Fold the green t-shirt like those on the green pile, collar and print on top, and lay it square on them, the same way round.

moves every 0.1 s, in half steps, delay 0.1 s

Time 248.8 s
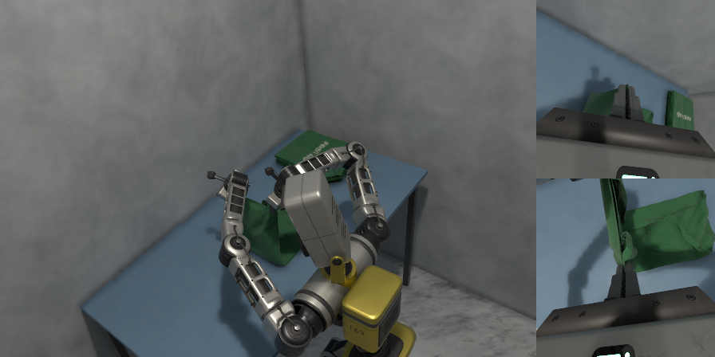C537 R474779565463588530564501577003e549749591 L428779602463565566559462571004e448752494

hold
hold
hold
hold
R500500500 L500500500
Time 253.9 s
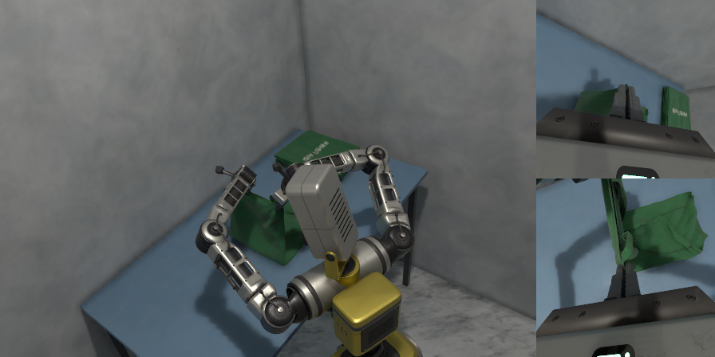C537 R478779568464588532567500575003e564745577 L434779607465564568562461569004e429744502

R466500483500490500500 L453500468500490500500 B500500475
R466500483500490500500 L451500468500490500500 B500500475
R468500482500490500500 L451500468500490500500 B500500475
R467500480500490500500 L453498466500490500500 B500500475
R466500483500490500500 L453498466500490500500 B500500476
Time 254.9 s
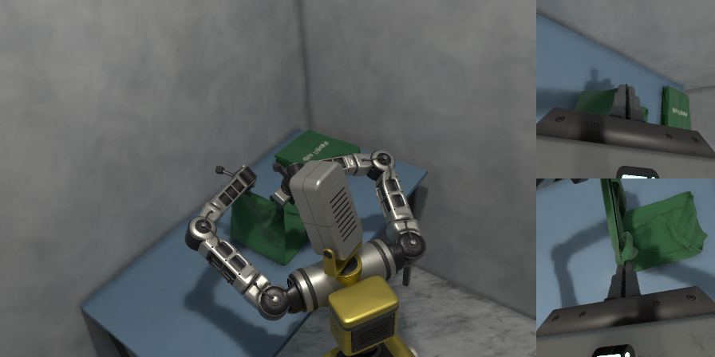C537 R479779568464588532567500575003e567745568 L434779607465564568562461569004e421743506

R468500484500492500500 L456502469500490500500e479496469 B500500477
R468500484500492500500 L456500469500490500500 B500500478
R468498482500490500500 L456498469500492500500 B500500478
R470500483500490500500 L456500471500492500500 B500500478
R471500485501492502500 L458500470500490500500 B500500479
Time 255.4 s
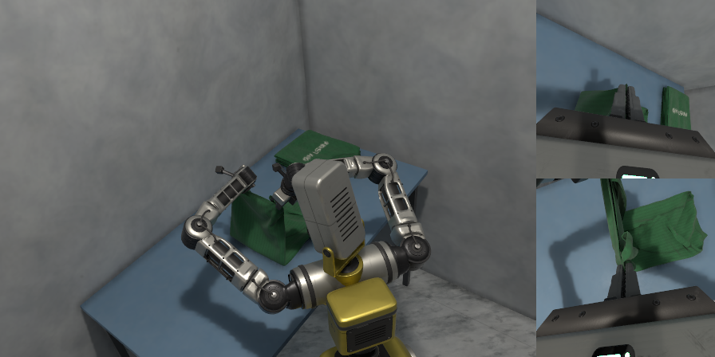C537 R478779568465588532566500575003e567745563 L434779607465564568562461569004e418743507

R471500485501492502500 L461500472500490500500 B500500480
R470500483500492500500 L461500472500492500500 B500500480
R473500485500492500500 L461500472500492500500 B500500481
R475500486500492500500 L461500474500492500500 B500500482
R475500486500492500500 L464500475500492500500 B500500483
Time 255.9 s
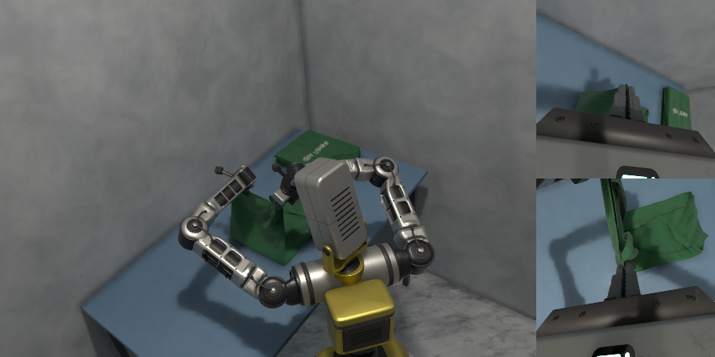C537 R478779568464588532566500575003e568745559 L433779607464564568561462569004e415744508

R475500486500494500500 L466500476500492500500 B500500483
R475500486500494500500 L467500478500492500500 B500500484
R478500488500494500500 L469500478500494500500e485500475 B500500485
R478500490500494500500 L471500477500494500500 B500500487
R480500489500494500500 L471500479502494499500 B500500487
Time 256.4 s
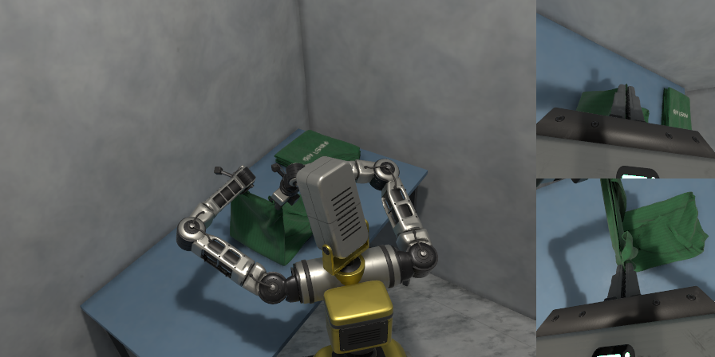C537 R477779568464588532566500575003e568745556 L433779606464564568561462569004e412746509

R480500489500494500500 L472500483500494500500 B500500488
R483500490500494500500 L475500484500494500500 B500500489
R485498492500496500500 L479500483500494500500 B500500490
R485498492501496502500 L479500485500496500500 B500500491
R487500491501496502500 L480500487500496500500 B500500492
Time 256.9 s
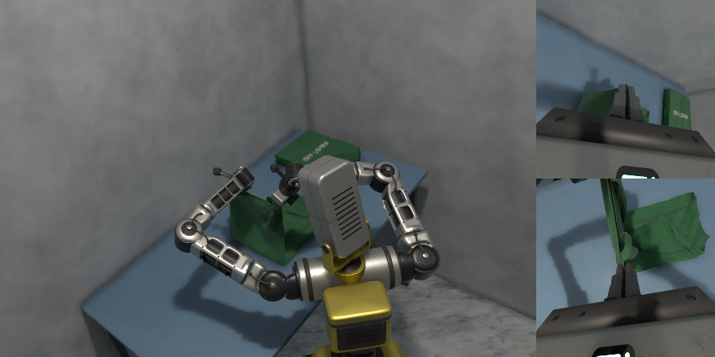C537 R477779567464588532566500576003e567745553 L432779605463564567560461570004e411747509

R488500493500496500500 L482500488500496500500 B500500493
R488500495500496500500 L487500489 B500500494
R490500494 L487500491500498500500 B500500495
R493500496500498500500 L489500491500496500500 B500500497
R493500498 L490500493 B500500498
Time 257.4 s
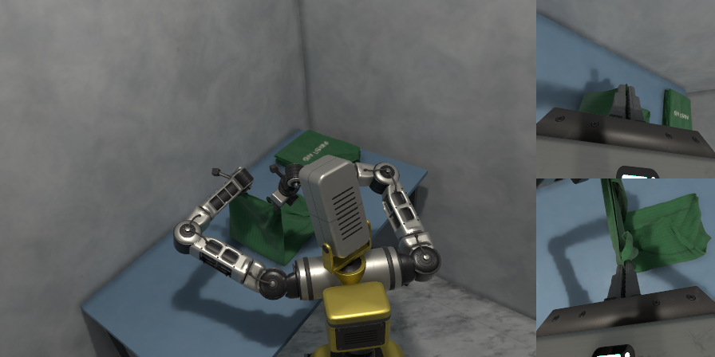C537 R476779567463588531565500576003e567745552 L430779605463564567560461570004e409749509

R495500497500498500500 L492500494
R497500497 L495500497
R497500497 L498498499
L498498499502498499500
hold
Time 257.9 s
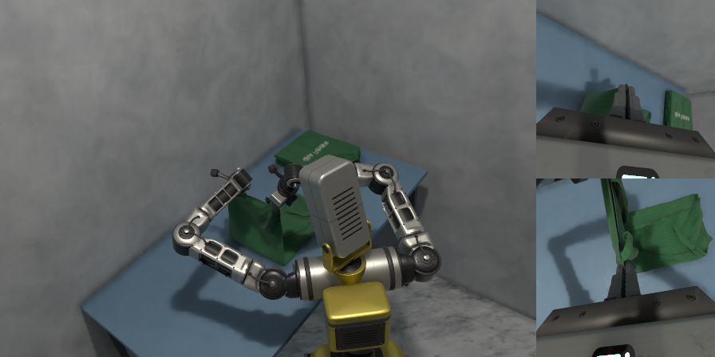C537 R475779566463588531564500577003e566745551 L429779604462564567559462571004e409750508

L500500500500500500500
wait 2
L500500500
R506500507 L505500505
R524498524502498499500 L518500520501498498500
R539500541501496498500 L531500535
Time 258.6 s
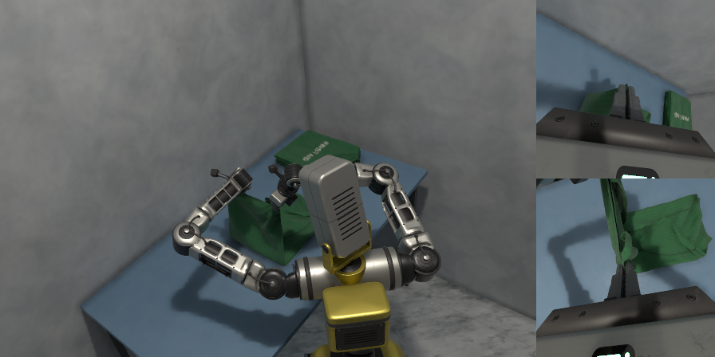C537 R476779567463588531564499577003e566745551 L430779604462564567559461571004e409749509

R541502549501496498500 L538502545499498498500
R539506549503500497500 L538506547499500498500
R539508549506500498500 L538508547501500496500
R536512548506500498500 L536510548
R536514548 L537514550501502498500
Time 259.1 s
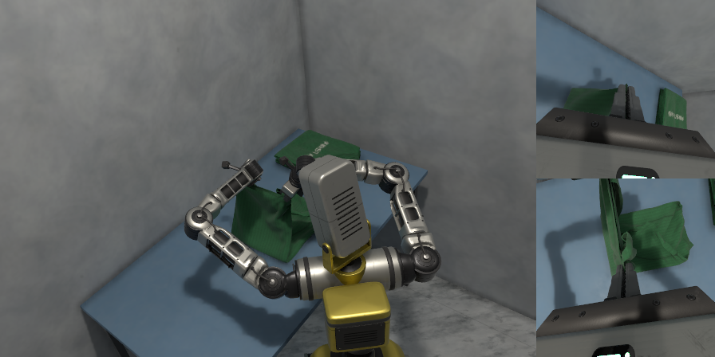C537 R486780580464587533562496578003e575748554 L440780617463566566557460572004e417746520

R536516548503500497500 L536518548501502498500
R536520546503500497500 L536520546501502496500
R535522544504500499500 L535522544
R535524544506500498500 L535524542501502498500
R533526543 L533526543501502498500
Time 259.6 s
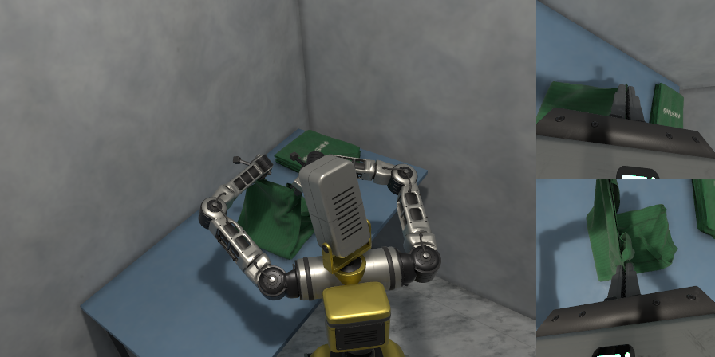C537 R495785592465587536562493578003e583752556 L448785628466566566557458571004e428747532

R530528541503500497500 L531528543
R530532541503502497500 L530530541499500498500
R529534537506500498500 L531532537501502496500
R529534537506500498500 L529536535
R526536534 L526538534501502498500
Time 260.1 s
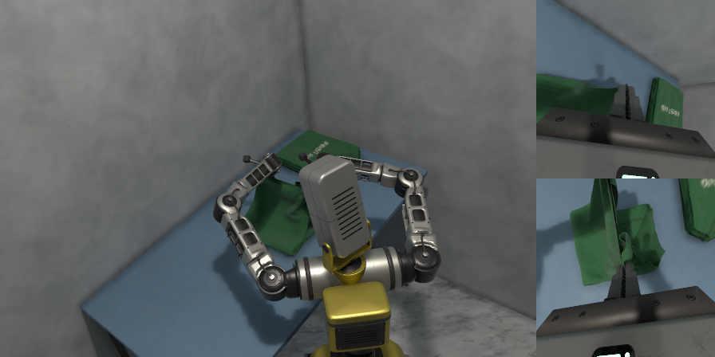C537 R505794604467586540562488578003e589758558 L458794641469567567556457570004e438752541

R526540534503500497500 L526538534
R526542532 L524540533501500496500
R523542529504500499500 L523542529
R520544527506500498500 L520544527501502498500
R519546524505500496500 L520546526499502498500
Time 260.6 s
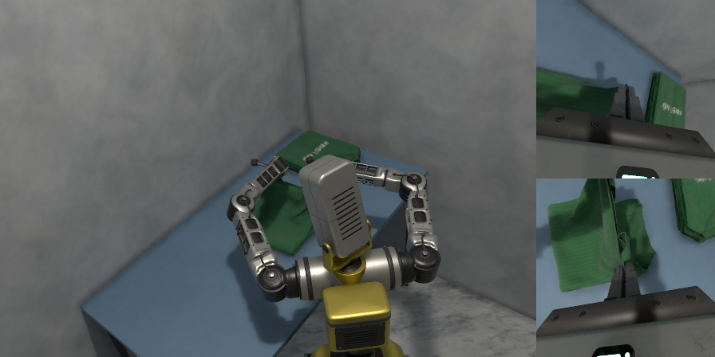C537 R511806613469585542562484577003e593764558 L465805650471568567556455570004e448759548

R517546524 L517546524499502496500
R517548522504500499500 L516548520
R514548521504500499500 L514550519501502498500
R513550515503500497500 L513550517
R510550514505500496500 L511550516501500498500
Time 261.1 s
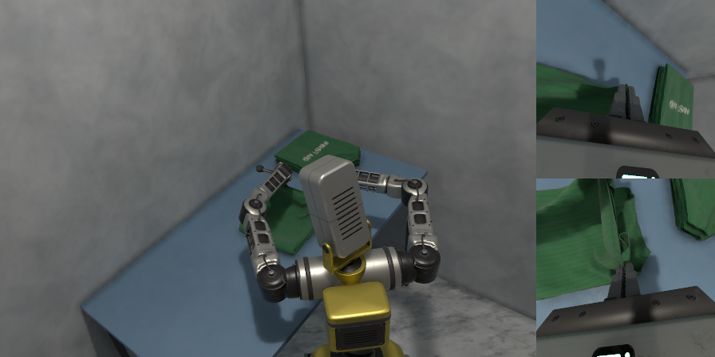C537 R516819619470584545561481577003e595771559 L469818655473569567556454569004e456769552

R508552512 L508552512501500496500
R507552510504500499500 L507552510
R504552507504500499500 L504552507501502498500
R504554505504500499500 L504552505501502498500
R501544502504500499500 L501546504
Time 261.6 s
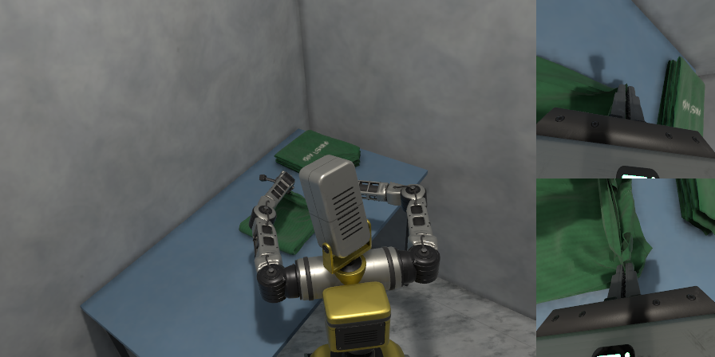C537 R518833622472583548561477576003e595777559 L471832658476569568555452568004e463779553

R500524500 L501526502499500498500
hold
hold
hold
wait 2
R504500505498502499510 L505498505502500499510
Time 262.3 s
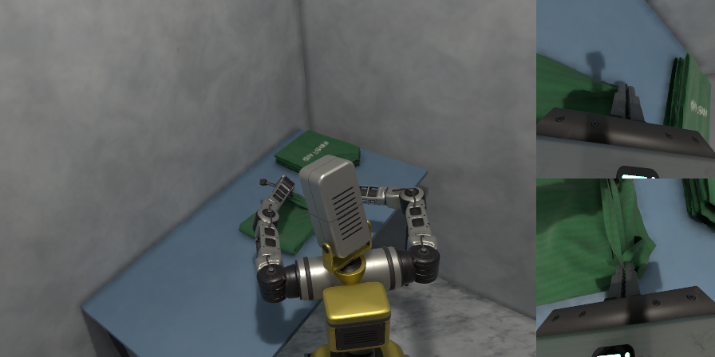C537 R518838622472583549561476576003e594780559 L471837659477570568555452568004e466783553

R507500509498504499519 L511496509504498501518
R507500509498504499500 L513496511506498500500
R507500509496504499511 L511496509506498500511
R507500509496504499500 L509496510506498500500
R507498509496506499500 L511494509506498500500
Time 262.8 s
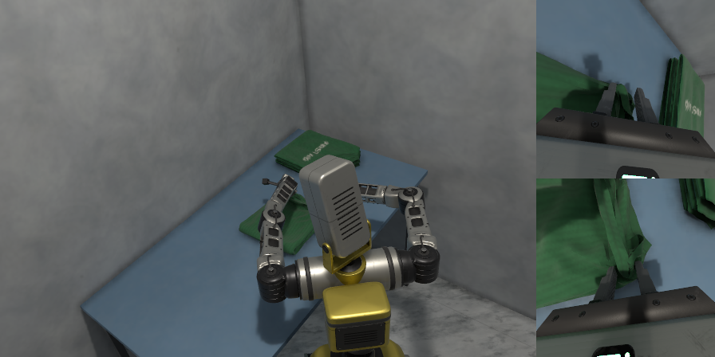C537 R519838624475584547563477574033e593780559 L473836661475567570554449567033e471784553

R509490510498506501500 L510486506
R509480510499506502500 L509478502
R510478512497508503500 L506474500
R510476512497508505500 L506474498
R508476512499508504500 L506476498
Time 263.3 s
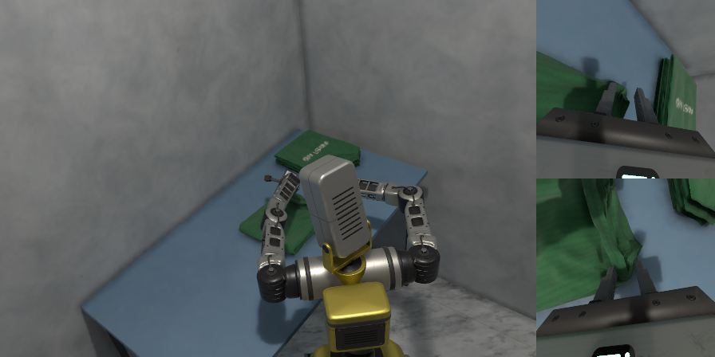C537 R521834627476585546568480571033e592779559 L476831662475565572553448566033e473783554

R510476507497508503503 L505472496498500501503
R505468488492506500500 L502468479491502498500
R503458466487506499506 L501460458485504498503
R499452454485508498500 L499454446482506497500
R501454454482508497509 L501456444480506497504
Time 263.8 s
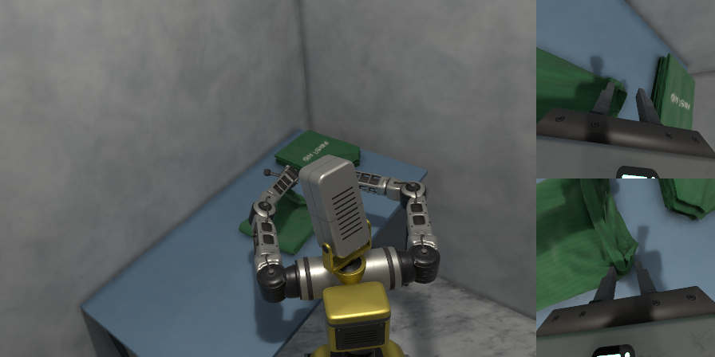C537 R523825623478588542573486567033e594774559 L477822656477570567554452569039e464774553

R501454454482506497500 L499458446479506498500e458446485
R501454454482506497503 L499458446479506498503e464452483
R501454454482508497500 L499454444480504495500
R499452454484508496503 L499456444480504495503
R499452454484506496500 L499456446480506497500
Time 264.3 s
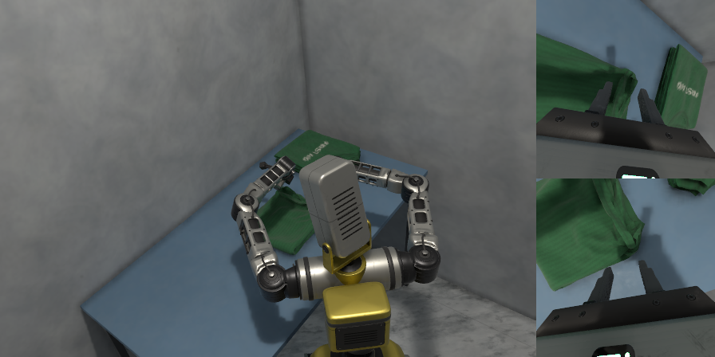C537 R523812611483594529577495563048e595766559 L476810641482582555557463574049e451761549

R499454452482506497504 L501456446480506497503
R501454454483508499500 L501456444479506498500
R501452454483508499503 L499456444479506498503
R501452454482506497500 L499456446480506497500
R501456458484506496500 L500458448482504497500
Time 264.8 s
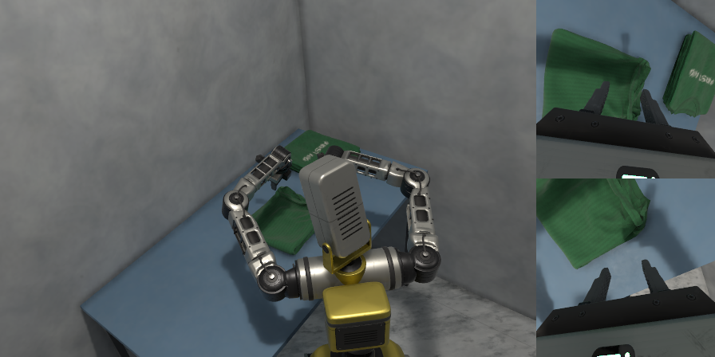C537 R524799598487598515581502558055e594759557 L476798626487591540560475576055e444753545

R499472475491504498500 L501474468487502498500
R500492492 L501492489
hold
hold
R503498495498514501500 L498498484498508501500
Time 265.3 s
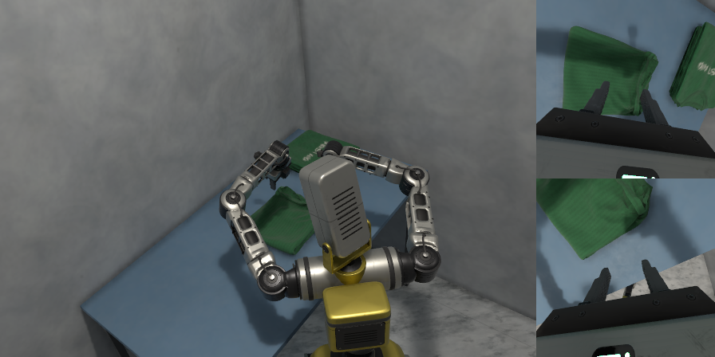C537 R524794594488599510582504556055e593756557 L477793620489594533561480577055e443750543

R506498490498528501500 L495498468494518502500
R506498490498534501500 L492498463492520502500
R506498490498534501500 L493498462492520502500
R508498491499534502500 L493498462490520503500
R507498490499534502500 L493498462490520503500
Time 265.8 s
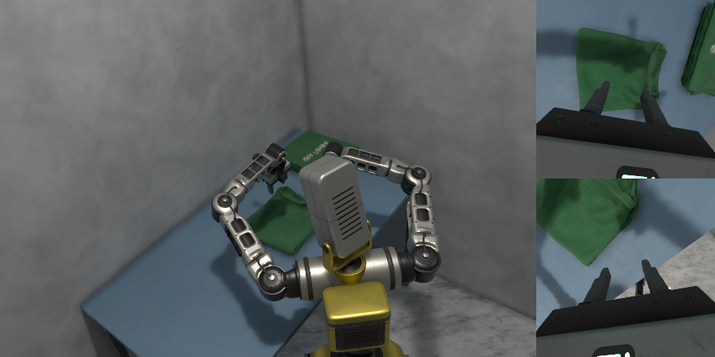C537 R525793592490599511593505536055e594755556 L475793613492595530572485568055e436749539

R506498490498534501500 L493498462492520502500
R506498490498534501500 L492498463492520502500
R506496490498534501500 L493498462492520502500
R507496490496534501500e507486494 L495498460492520502500
R506498490497534503500 L493498460492520502500
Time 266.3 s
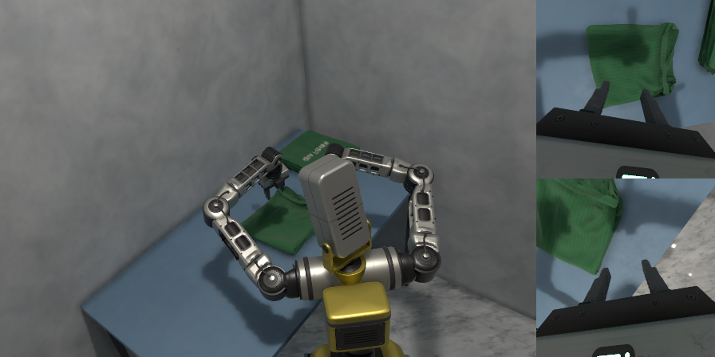C537 R527793589493599512600507500055e596753555 L473792601495597524585492552055e430749535

R506498490499534502500 L492498463490520503500
R507496490498534501500 L493498462490520503500
R507496490498534501500 L493498462492520502500
R505498488498534501500 L492498463492520502500
R506498490498534501500 L492498463492520502500e485496484
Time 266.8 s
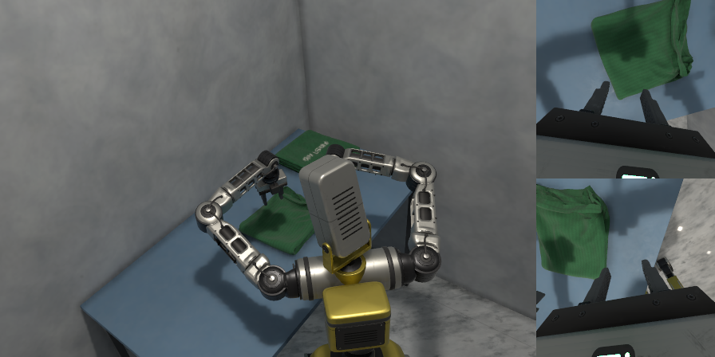C537 R528792586495599512595508471055e598750554 L472792592497598518593496537055e425749530

R507498490498532501500 L493498462492520502500e487494483
R507498490498530501500 L493498462492518502500
R505498495498520501500 L496500478494510502500
L498500494
R500500500
